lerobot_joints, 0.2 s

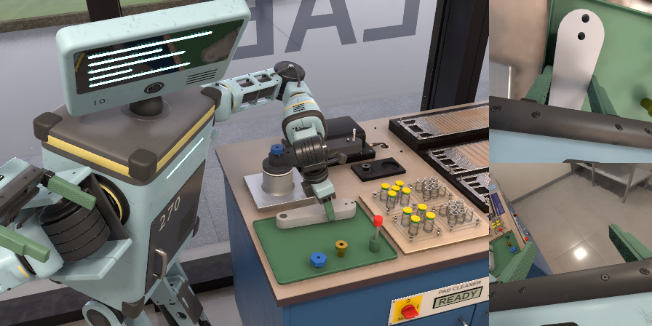R joints 123 133 -21 143 -43 81 21, 136 -364 449, 90 10 -42, 13 -99 4, 110. L joints 99 66 -104 132 60 -81 -75, 375 310 36, 23 15 -96, 56 -83 0, 51. Torso joints 489. Base. Camera 579 -755 860, -33 79 -52, 93 35 -5
{"right_j1.pos": 123.4, "right_j2.pos": 132.7, "right_j3.pos": -21.0, "right_j4.pos": 143.4, "right_j5.pos": -43.0, "right_j6.pos": 80.7, "right_j7.pos": 20.8, "right_grip.pos": 100, "left_j1.pos": 99.3, "left_j2.pos": 65.9, "left_j3.pos": -104.0, "left_j4.pos": 132.1, "left_j5.pos": 60.0, "left_j6.pos": -81.4, "left_j7.pos": -75.1, "left_grip.pos": 47, "t1.pos": 488.6, "forward.pos": 0.0, "left.pos": 0.0, "turn_left.pos": 0.0}

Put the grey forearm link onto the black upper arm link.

{"right_j1.pos": 123.4, "right_j2.pos": 132.8, "right_j3.pos": -20.9, "right_j4.pos": 143.4, "right_j5.pos": -42.9, "right_j6.pos": 80.8, "right_j7.pos": 20.8, "right_grip.pos": 100, "left_j1.pos": 104.1, "left_j2.pos": 66.3, "left_j3.pos": -102.9, "left_j4.pos": 133.0, "left_j5.pos": 65.6, "left_j6.pos": -85.1, "left_j7.pos": -72.8, "left_grip.pos": 38, "t1.pos": 488.5, "forward.pos": 0.0, "left.pos": 0.0, "turn_left.pos": 0.0}
